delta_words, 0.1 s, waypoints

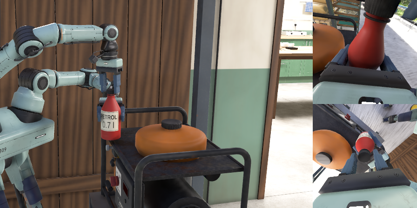R -171 334 1608, 4 100 2, -90 3 43, 50. L -166 446 1595, 11 28 -95, -99 0 -12, 82. Camera 1405, 1 23 97, 100 -3 0

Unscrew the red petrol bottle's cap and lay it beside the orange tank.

R down 4 tipnear 1 tipleft 2 L right 0 tipaway 0 close 10
